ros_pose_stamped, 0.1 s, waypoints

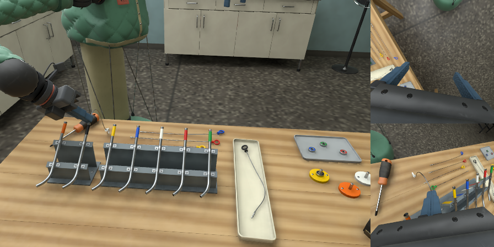R 727 -704 137, 20 64 -75, 85 27 45, 0. L 813 -66 384, 0 0 -100, 0 100 0, 110. Camera 1365 -1078 568, -51 67 -54, 79 62 2
right_pose: {position: {x: 0.7275, y: -0.7043, z: 0.1372}, orientation: {x: -0.497, y: -0.791, z: -0.345, w: 0.091}}
right_gripper: {position: 0.0000}
left_pose: {position: {x: 0.8134, y: -0.0658, z: 0.3839}, orientation: {x: 0.000, y: -1.000, z: -0.001, w: 0.001}}
left_gripper: {position: 0.1100}

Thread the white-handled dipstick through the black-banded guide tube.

right_pose: {position: {x: 0.7275, y: -0.7039, z: 0.1368}, orientation: {x: -0.497, y: -0.789, z: -0.348, w: 0.097}}
right_gripper: {position: 0.0200}
left_pose: {position: {x: 0.8138, y: -0.0658, z: 0.3838}, orientation: {x: 0.000, y: -1.000, z: -0.001, w: 0.000}}
